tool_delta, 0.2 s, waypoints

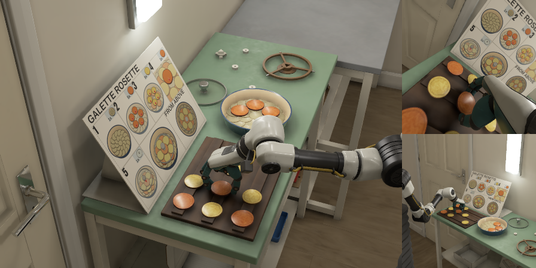R 53 1003 1033, 0 100 0, -93 0 36, 49, tips 15 15 124, 24 79 125, 7 79 125, -10 40 64, -21 39 58. Base. Camera 1033, 0 63 78, 100 0 0

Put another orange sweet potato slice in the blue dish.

R501500487500500500484t500511499i499493500m500493499r500500497l501501498 B500500500
